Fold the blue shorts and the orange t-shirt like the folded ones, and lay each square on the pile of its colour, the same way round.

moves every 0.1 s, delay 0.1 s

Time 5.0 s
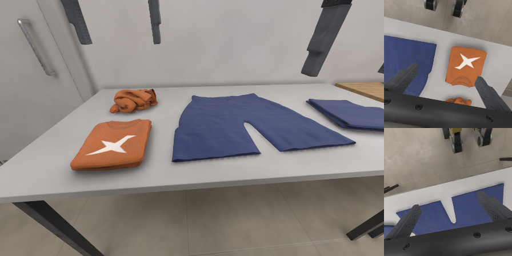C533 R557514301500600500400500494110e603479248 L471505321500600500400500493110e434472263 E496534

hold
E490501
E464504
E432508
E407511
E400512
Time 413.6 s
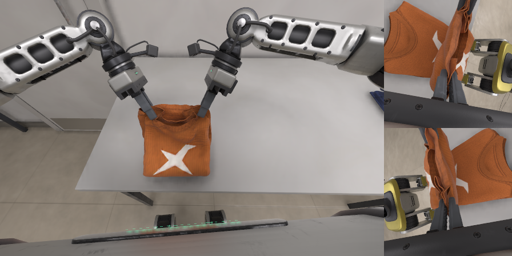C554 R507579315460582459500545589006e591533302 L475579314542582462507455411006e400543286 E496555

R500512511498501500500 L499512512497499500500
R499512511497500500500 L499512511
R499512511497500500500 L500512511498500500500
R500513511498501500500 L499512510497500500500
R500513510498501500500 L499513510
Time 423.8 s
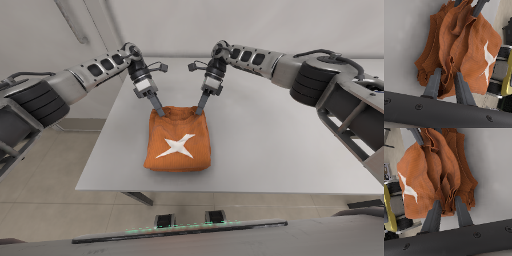C554 R507602337462575445503560580027e566545308 L474602336543575449510440421027e426550297 E496555

R500498507503501500500 L499498507503500501500
R501497508503500500504 L498497508503500500503
R501496509504500500500 L498496509503500500500
R501495511504500499503 L498496510504500500503
R501494512505500499500 L498495513505500501500
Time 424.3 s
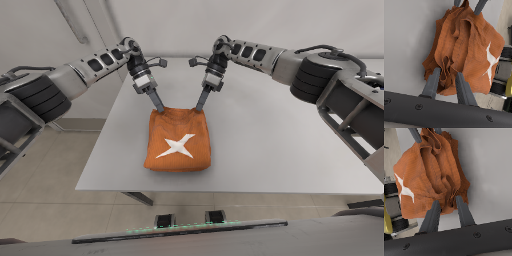C554 R508600341462578450504556583034e566544308 L474600340542577453510444418033e427548298 E496555

R501494513506500500500 L498493514506500501503
R502492513506500500500 L497491512506500501500
R503490510506500500507 L495490509506500501505
R505487506507499499500 L493487506508500501500
R508483505509499499505 L491484502509501501504
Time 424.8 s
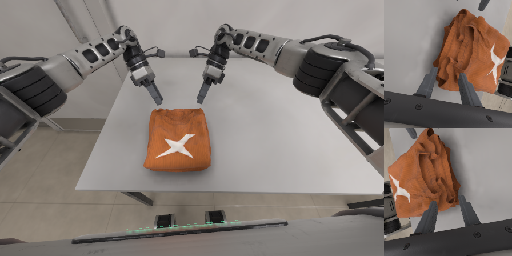C554 R509596347463583459504546589041e566540309 L472596346541583462511454412041e427544299 E496555

R512479503509499499500 L488479500508501502500
R515477502509499499504e526482496 L486477501508501502505
R517477502509499499500e525482495 L484477501509501502500
R517478501508499499505e525482493 L483478500509501502504
R516479499507499499500e522484493 L483479499507502502500
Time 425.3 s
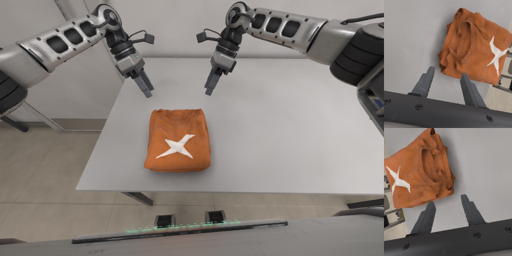C554 R517583349465590475503528596055e581529307 L463583347537590478511472405054e411538294 E496555

R517480497506498498504e519488493 L483480498505502503504
R518480496505497497500 L483480496505502503500
R519482495505497497504 L482482493505503503505
R519481494505498497500 L481481491505503503500
R520482492505498497504 L481482489504503504504
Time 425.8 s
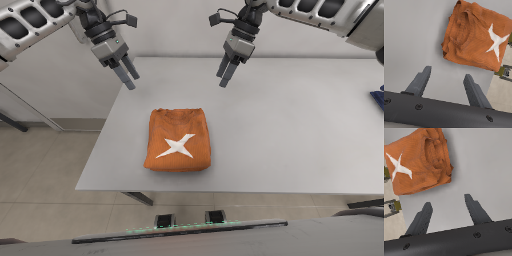C554 R528572346471594483500517598063e592523302 L453572344531594486507483402063e402532289 E496555

R520483491505497497500 L481483488504502504500
R519485491504497498500 L482485489504502503500
R516488492503498498500 L485488491504502502500
R512491493503499498503 L489491492503502502500
R508493495 L492494494
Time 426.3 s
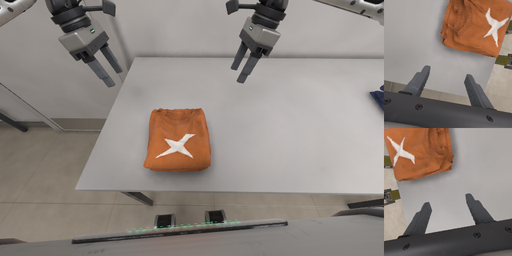C554 R537564342476596490497509600070e600519296 L445564338525597492504491401067e394529283 E496555

R505496497501499499500 L495496496500500500503
L498498499500500500500
hold
L500500500
R500500500
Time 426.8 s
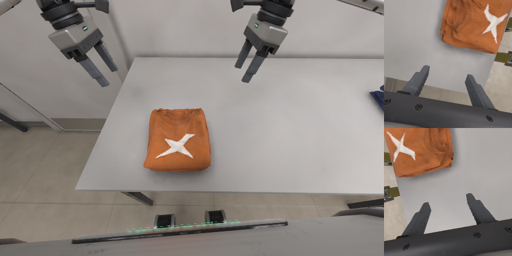C554 R538563341477597491496509600070e601518295 L443563337524597492504491400070e393528282 E496555

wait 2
E491497
E467487
E435474
E408463
E398458
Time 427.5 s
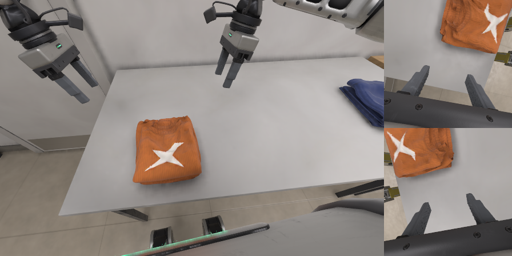C550 R519565345479597487479509597070e589520310 L426565325525597497521491403070e386529262 E486551

E409463
E438475
hold
hold
hold
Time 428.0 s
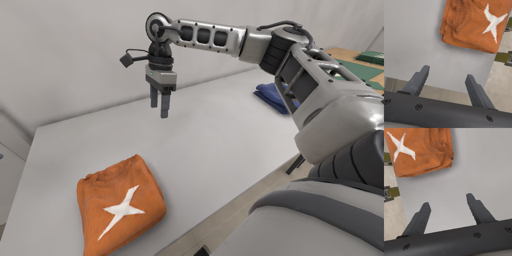C541 R474568341485597480444509582070e552523335 L396568288525597506556491418070e382533214 E464542

hold
hold
hold
hold
hold
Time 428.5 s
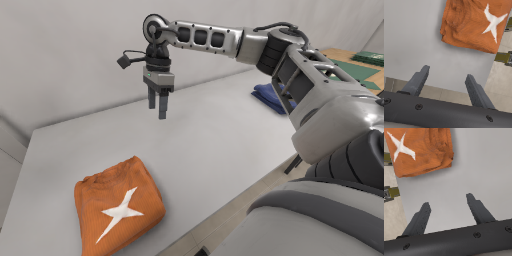C541 R473568341485597480443509582070e551523336 L395568287525597507556491418070e382533213 E464542

hold
hold
hold
hold
hold
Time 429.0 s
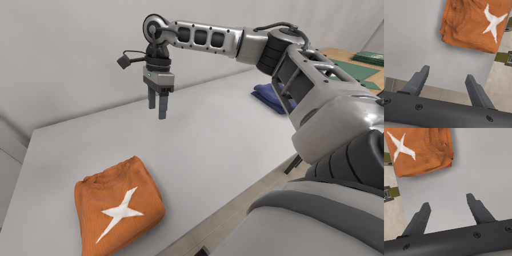C541 R473568341485597480443509582070e551523336 L395568287525597507556491418070e382533213 E464542

done
